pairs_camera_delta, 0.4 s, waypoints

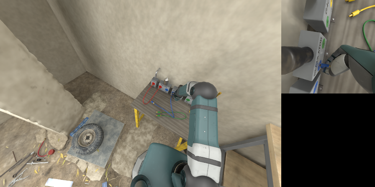R 349 11 1007, -18 -34 92, 39 84 38, 5, tips 14 33 124, 16 61 126, 6 45 63. Base. Camera 856, 0 -61 -79

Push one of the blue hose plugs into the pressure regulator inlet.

position x=-13 y=+15 z=-5 rotation rx=+4.9 ry=-0.1 rz=-5.2 grip=+9 thumb thumb_x=+1 thumb_y=-7 thumb_z=+0 index index_x=+0 index_y=+5 index_z=-1 middle middle_x=+0 middle_y=-1 middle_z=+8 | base forward=+0 left=+0 turn_left=+0.0
